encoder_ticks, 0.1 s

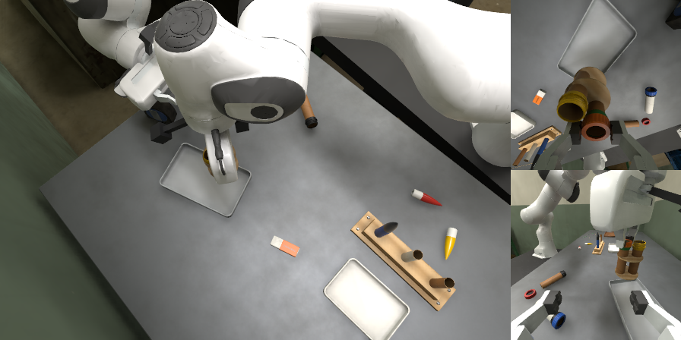R joints -5 36 3 96 77 102 47, 660 -172 1020, -26 96 0, 96 26 0, 80. L joints -2 48 54 68 -37 81 -162, 692 -12 1043, -1 0 -100, -48 -88 1, 31. Camera 797 242 1591, -19 -29 -94, -77 64 -4
1993,2462,2077,3139,2918,3211,2578,80,2022,2599,2662,2820,1623,2969,208,31

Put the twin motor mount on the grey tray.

1970,2481,2068,3107,2903,3242,2585,80,2035,2633,2638,2810,1605,2941,202,26
